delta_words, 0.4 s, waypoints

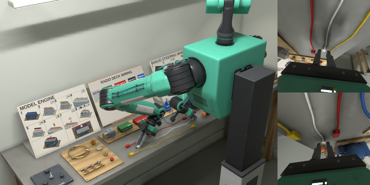R 314 1175 1842, 55 71 44, -62 0 79, 20. L -23 1175 1575, -50 78 -39, 62 1 -78, 20. Base. Camera 1202, -1 48 88, 100 3 0

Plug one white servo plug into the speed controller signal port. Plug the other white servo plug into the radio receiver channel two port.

R down 10 away 1 tipaway 0 L down 11 tipaway 0 B500500500
